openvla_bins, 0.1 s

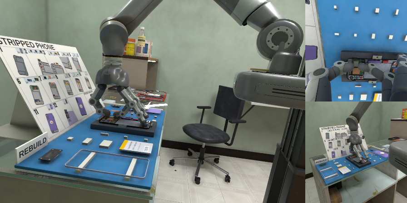R -144 52 672, -7 98 21, 99 9 -9, 11, tips 0 -19 157, 30 116 164, 0 16 160, -30 116 164. Base. Camera 240, 10 -97 -21

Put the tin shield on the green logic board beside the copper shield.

128 126 128 128 128 128 21 128 128 128 128 128 128 128 128 128 128 128 128 128 128 128
